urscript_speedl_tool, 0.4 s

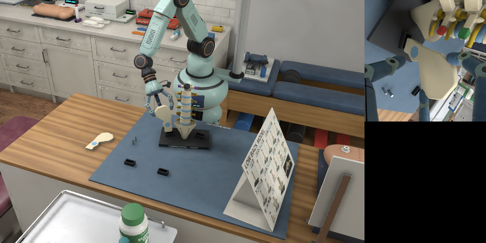R -66 896 1376, 38 73 -57, 2 -62 -78, 75, tips 0 -43 145, 41 21 145, -42 21 145. Base. Camera 1054, 2 57 82, 100 -3 0

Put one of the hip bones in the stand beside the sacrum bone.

speedl(in_tool([0.002, 0.000, 0.002, 0.00, 0.00, 0.00]), a=5)
rq_move(147)
set_thumb([0.000, 0.000, 0.000])
set_index([-0.008, 0.001, -0.005])
set_middle([0.010, -0.002, -0.008])
set_base([0.000, 0.000, 0.000])
